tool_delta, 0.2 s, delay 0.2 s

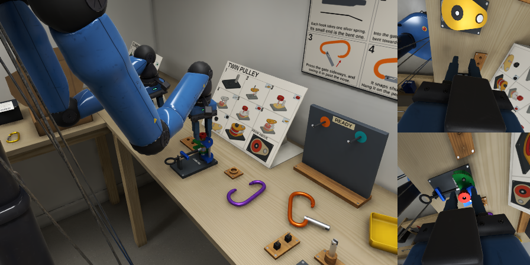R -9 538 933, 0 100 0, 91 0 42, 35. L -179 506 1059, 8 99 6, 83 -10 55, 27. Base. Camera 652, -2 49 87, 100 4 0

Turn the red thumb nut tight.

R500500500500500391500 L500500500 B500500500
